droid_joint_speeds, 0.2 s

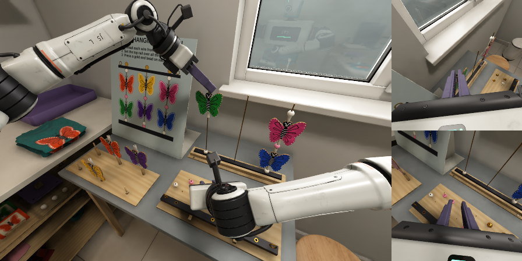R joints 90 10 -110 116 -144 74 100, 459 64 799, 64 25 -73, 36 -93 -1, 28. L joints 99 37 -78 74 -76 66 -16, 648 110 1047, 42 -56 -72, -80 -60 0, 8. Torso joints 265. Base. Camera 154 23 1248, 77 21 -60, 26 -96 0

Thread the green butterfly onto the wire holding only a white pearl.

[0.00, 0.00, 0.00, 0.00, 0.00, 0.00, 0.00, 0.78, -0.34, 0.16, -0.10, 0.32, -0.20, -0.38, 0.06, 1.00, -0.002, 0.000, 0.000, 0.00]
